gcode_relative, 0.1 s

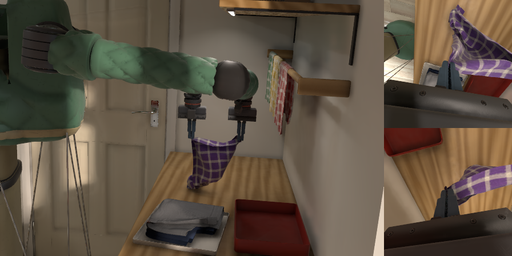R 792 68 1070, 0 0 -100, -96 27 0, 2. L 600 119 1066, 0 -1 -100, 96 -27 1, 2. Base. Camera 251 -1641 1529, 19 95 -23, 98 -18 5

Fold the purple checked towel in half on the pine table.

T1 G91 G1 X-2.3 Y-0.3 Z17.8 A0.0 B0.0 C0.0 S0.0
T2 G91 G1 X-2.2 Y0.0 Z18.9 A0.0 B0.0 C0.0 S0.0
